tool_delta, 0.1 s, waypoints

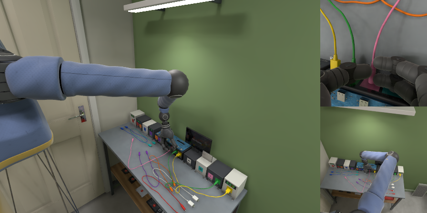R 79 770 927, 17 96 -22, -67 27 69, 1, tips 0 -14 159, 15 8 161, -15 10 161. Base. Camera 814, 1 41 91, 100 -1 0

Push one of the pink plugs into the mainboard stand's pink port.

R492498500500501500499t500521484i500485491m500482489 B500500500
